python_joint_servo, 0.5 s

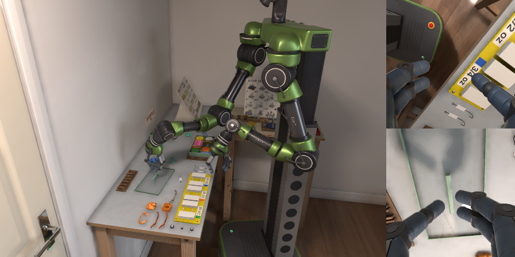R joints -34 31 68 -33 -76 -123, 620 68 75, 0 -1 -100, -93 37 0, 13, tips 0 -16 146, 12 14 147, -12 15 146. L joints -33 -30 139 -29 -81 -135, 303 141 97, 0 0 -100, 97 25 0, 52, tips 0 35 145, 12 -34 147, -12 -34 147. Torso joints 697. Base. Camera 510 1356 893, -6 -90 -42, -100 7 -1
right.servo_j([-0.587, 0.538, 1.181, -0.580, -1.325, -2.147])
right.gripper.move(0.013)
right.move_thumb(0.000, -0.016, 0.146)
right.move_index(0.012, 0.014, 0.147)
right.move_middle(-0.012, 0.015, 0.146)
left.servo_j([-0.573, -0.522, 2.425, -0.500, -1.407, -2.359])
left.gripper.move(0.052)
left.move_thumb(0.000, 0.035, 0.145)
left.move_index(0.012, -0.034, 0.147)
left.move_middle(-0.012, -0.034, 0.147)
torso.move(0.697)
base.move(0.000, 0.000, 0.000)

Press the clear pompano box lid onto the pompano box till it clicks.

right.servo_j([-0.584, 0.536, 1.067, -0.593, -1.211, -2.087])
right.gripper.move(0.020)
right.move_thumb(0.000, -0.019, 0.146)
right.move_index(0.012, 0.018, 0.147)
right.move_middle(-0.012, 0.018, 0.147)
left.gripper.move(0.053)
left.move_thumb(0.000, 0.036, 0.145)
